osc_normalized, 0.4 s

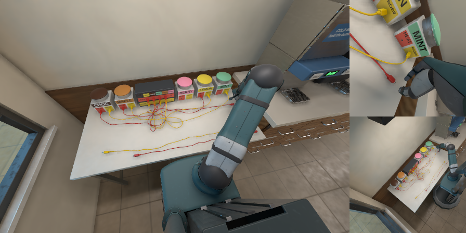R 526 -449 60, -18 -39 -91, 98 -18 -11, 11, tips 15 29 124, 16 65 126, 7 44 74. Base. Head -12 55. Camera 10 158 733, 56 -12 -82, -21 -98 0

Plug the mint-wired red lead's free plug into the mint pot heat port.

[-0.003, -0.004, -0.060, 0.027, -0.037, -0.063, 0.77, 0.000, 0.000, 0.000, 0.000, 0.000, 0.000, 0.000, 0.000, 0.000, 0.000, 0.000, 0.000, 0.000, 0.000]
